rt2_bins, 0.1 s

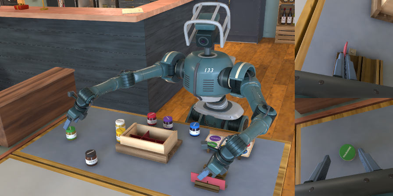R 677 -399 95, 14 -57 -81, -97 -22 -1, 69. L 618 312 47, 12 -59 -80, -98 -20 0, 2. Base. Camera 1530 836 840, -70 -59 -40, -63 78 -5

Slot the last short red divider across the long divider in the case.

0 128 128 128 128 128 128 94 128 128 131 128 128 128 255 128 128 128
